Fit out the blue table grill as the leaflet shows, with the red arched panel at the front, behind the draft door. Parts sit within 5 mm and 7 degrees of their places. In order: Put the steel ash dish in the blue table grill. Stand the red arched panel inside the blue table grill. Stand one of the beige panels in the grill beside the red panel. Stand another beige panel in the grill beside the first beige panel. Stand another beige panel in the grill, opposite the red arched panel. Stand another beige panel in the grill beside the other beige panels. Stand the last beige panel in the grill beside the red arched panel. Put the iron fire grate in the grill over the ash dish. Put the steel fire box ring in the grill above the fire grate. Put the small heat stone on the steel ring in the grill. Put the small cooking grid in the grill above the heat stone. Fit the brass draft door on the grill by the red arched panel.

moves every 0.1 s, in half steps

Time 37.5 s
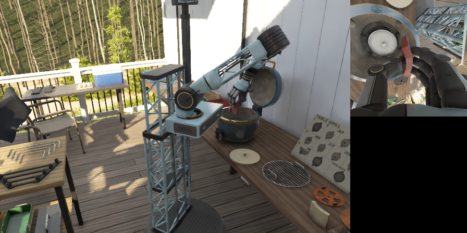C523 R591652659461592499413462469011t500482676i530513677m500517678r470513677e611539556

R457560535
R481574518i500498499
R494578508
R502560501
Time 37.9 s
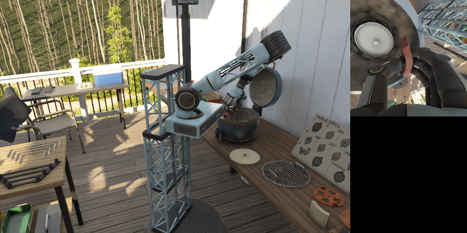C523 R585667664460591498413461470012t500482676i530513677m500517678r470513677e618546565

R501536498t500508497i500497499
R500514500
hold
R500500500
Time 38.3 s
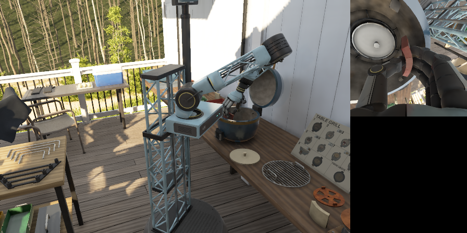C523 R585672664460591499413461470012t500482676i530513677m500517678r470513677e620549567

hold
R500502500
R500518500504500495500
R498536499505500494500
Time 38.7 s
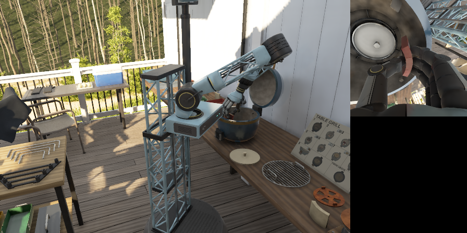C523 R585674664461592500412463469012t500482676i530513677m500517678r470513677e620549567

R498548499
R502552501498500503500
R506550502497500508500
R504546501497500508500
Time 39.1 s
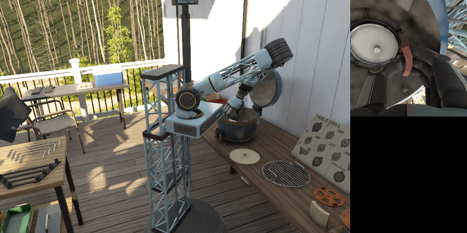C523 R586684665460592500413462469011t500482676i530513677m500516678r470513677e624556570

R501540498498500506500
R499530502499500504500
R498526499
R497522498500500500500
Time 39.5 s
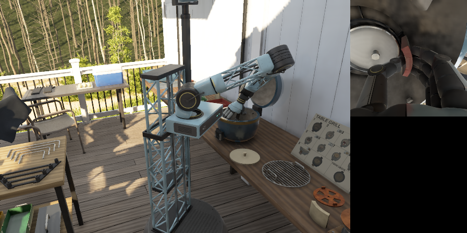C523 R586692665456590498415458470011t500482676i530513677m500516678r470513677e628563572

R498520499
R500518500
R502514501
R502508501501500496500t500506498m500496499r500497499
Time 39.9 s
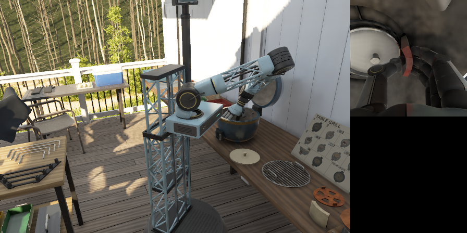C523 R586697664456590498415458470011t500482676i530513677m500517678r470513677e629566574

R503504500t500502500i500499500m500498500r500499500
Rt500499500i500501500m500501500r500501500
hold
Rt500499500i500501500r500501500
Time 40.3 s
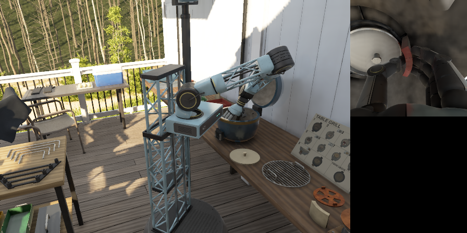C523 R586697665458591499414459470014t500481676i530514677m500518678r470514677e629565574

Rt500498500i500501500m500501500r500501500
Rt500496500i500503500m500503500r500503500
Rt500495500i500504500m500504500r500504500
Rt500497500i500504500r500504500
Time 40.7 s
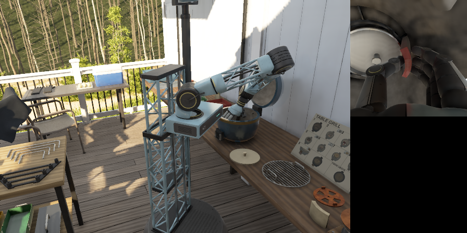C523 R586697665458591499414459470019t500478676i530516677m500520678r470516677e629565575

hold
hold
R496498499499498504500m500503500
R496496499498494512500
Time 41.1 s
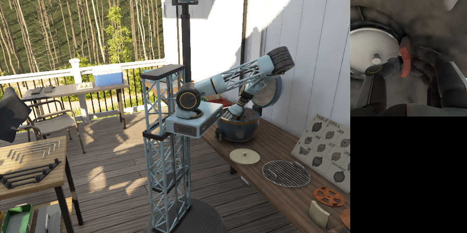C523 R586697665456590498415458469021t500476676i530519677m500521678r470519677e629566574

R494496498498492516500
R493496499496492517500
R493496499495492519500i500501500m500499500r500501500
R493496499495492519500
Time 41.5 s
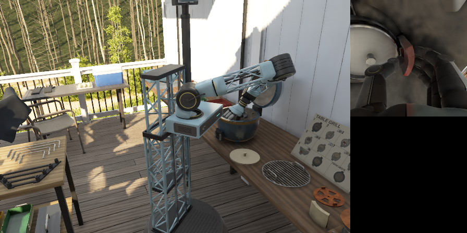C523 R585696664447584494422448466023t500476676i530519677m500523678r470519677e632575573

R494496498492494519500m500499500
R494492498493494518500i500501500
R502484501
R508476503500500500500
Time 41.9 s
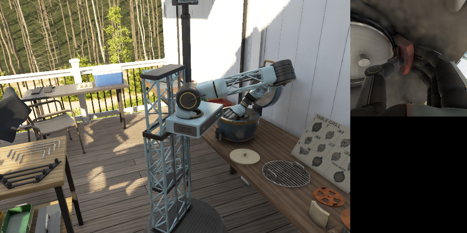C523 R584694664436576487431436465022t500476676i530520678m500522678r470520677e634581574

R506482502501502496500
hold
Rr500501501
Ri500501500
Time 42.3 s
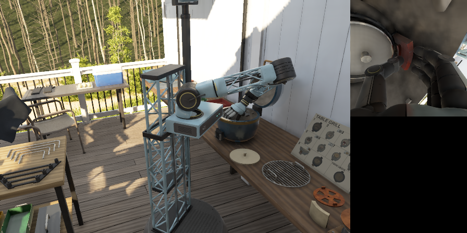C523 R584692665437577488430438465022t500476676i530520678m500521678r470520677e633579574

R500498500r500501501
Rr500501500
hold
R501496498501500498500t500499500i500501501m500501500r500502500
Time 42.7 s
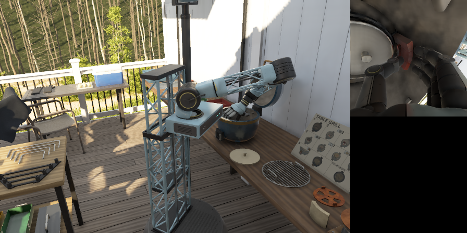C523 R585692665437577488430438465022t500476676i530521678m500521678r470521678e633578574

R510474503503500490500
R521448506507502482500i500502500m500502500r500502500
R524420509509504476500t500496500i500505500m500505500r500504500e467412471
R521402509511504473500m500504500r500504500e457402464
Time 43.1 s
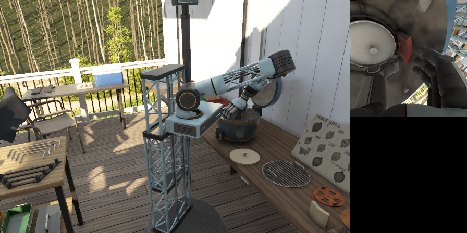C523 R588684666445583491424446464024t500475676i530523678m500523678r470523678e629566571

R507402521517504462500i500503500e455414457
R491412534523504455500e462438454
R480432548526504454500e467448474
R474452558528504458500e461430507
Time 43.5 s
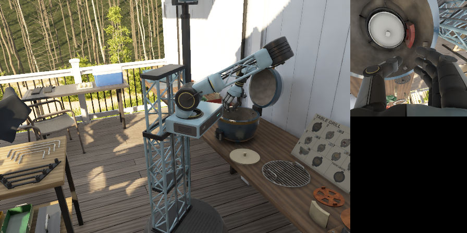C523 R589665671471596505411476461031t500472676i530526678m500526678r470526678e620550563

R470464566529506464500e449412531
R471468569529512470500e444408545
R474472568529516477500
R475474570527520483500
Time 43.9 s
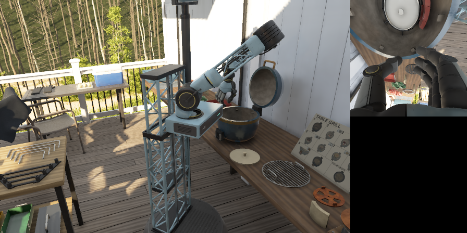C523 R583657688501596528406510468031t500472676i530526678m500526678r470526678e609531572

R479478565523524490500
R481484559522528497500
R486486556523530500500
R485486557522530502500
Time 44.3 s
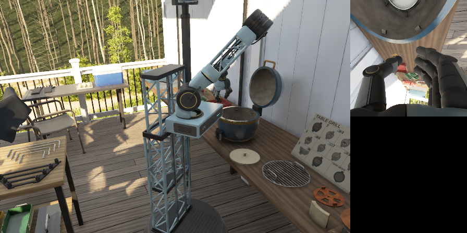C523 R580653702512590542402518489031t500472676i530526678m500526678r470526678e599520585

R482486565522532507500e510514542
R484486572524536512500
R485486580526538516500
R478484598528544522500
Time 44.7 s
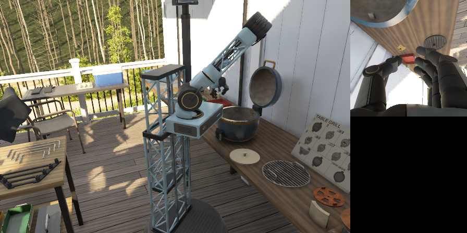C523 R577650715518584552402512514031t500472676i530526678m500526678r470526678e603525595

R474484612529552531500
R475486618527554540500
R474488620525552543500
R475490618519552546500e535590587
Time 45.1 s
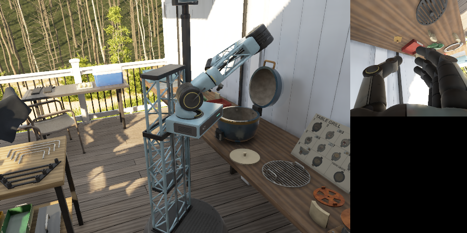C523 R570646742519577561417479552031t500472676i530526678m500526678r470526678e613542612

R475496618515552548500
R476502614511552550500
R473504611509550550500
R472506608504552549500e492572593
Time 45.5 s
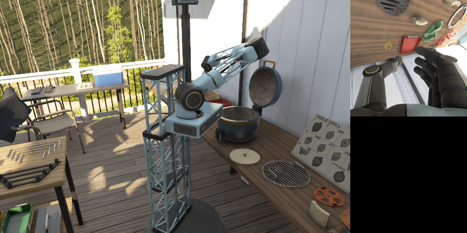C523 R565645767515578561456450574031t500472676i530526678m500526678r470526678e615558632

R474512607499552550500e482570596
R473518601495554547500e470564599
R471522597492556545500e459560600
R469528593490558541500e449556600
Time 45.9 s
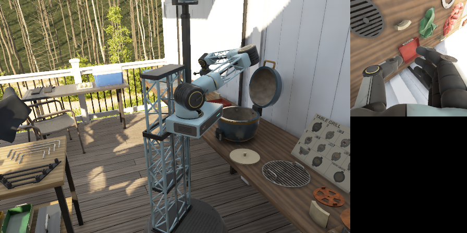C523 R558648789509584553508446584031t500472676i530526678m500526678r470526678e609572653

R470538589489558537500e439554599
R470548583488560534500e431552596
R467556576488562531500e425556594
R468572569489566527500e419554589
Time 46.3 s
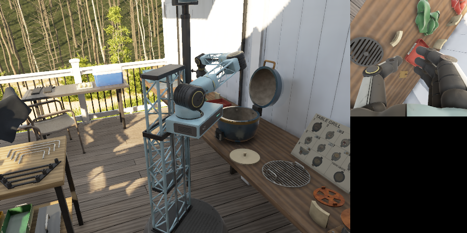C523 R552658807507591541557462573031t500472676i530526678m500526678r470526678e594584674

R469588562490566523500e417562582
R474600546493560518500e430564565
R479604529500550513500e452556541
R489586514505534507500e475542521
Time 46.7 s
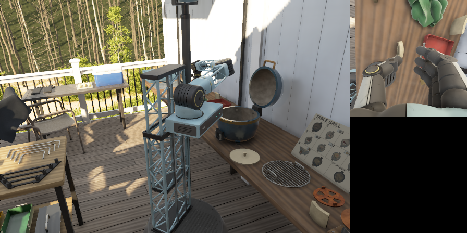C523 R546678817510594532587476543031t500472676i530526678m500526678r470527678e579597688

R495562503505520504500e491534511
R500534500
R498518499501502498500
R498508499501500498500
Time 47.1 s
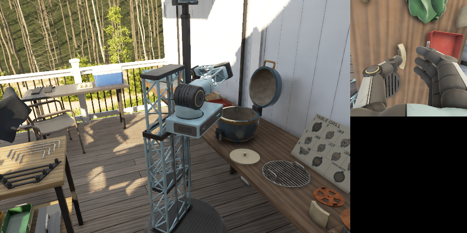C523 R545688818512594532591477534031t500472676i530526678m500526678r470527678e578602689

hold
hold
hold
R500522497
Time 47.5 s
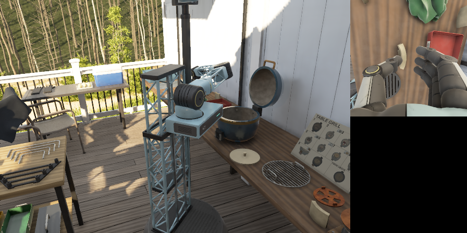C523 R545688818512594533591477534031t500472676i530526678m500526678r470527678e578602689

R501548496
R504564495500502500500e500538503
R502564494t500502500i500498500m500498500r500498500
R501558496t500504499m500499500
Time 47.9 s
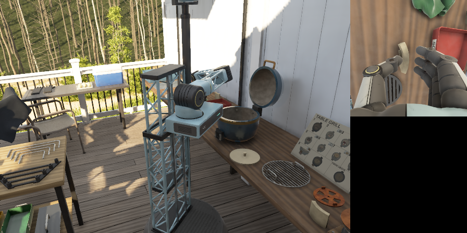C523 R546700817512594532592477533031t500472676i530526678m500526678r470526678e578608690

R500544497t500501500i500499500m500499500
R500534497m500499500
R501524498
R500512500
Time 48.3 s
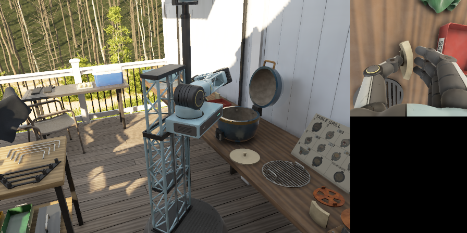C523 R546708817512594533591477533028t500473676i530525678m500525678r470525678e577612690

hold
hold
Rt500504500i500497500m500497500r500496500
Rt500505500i500493500m500493500r500493500
Rt500506500i500494500m500495500r500495500
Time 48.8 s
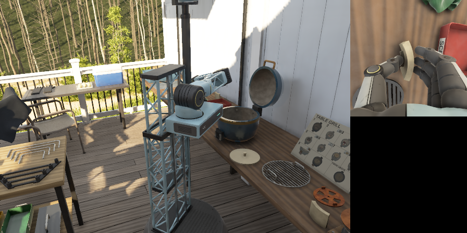C523 R546709817512594533591477533023t500475676i530522678m500522678r470522678e577612690

Rt500506500i500495500m500495500r500495500
Rt500506500i500495500m500499500r500495500
Rt500505498i500498499m500498499r500498499
Rt500513494i500494497m500493497r500495497
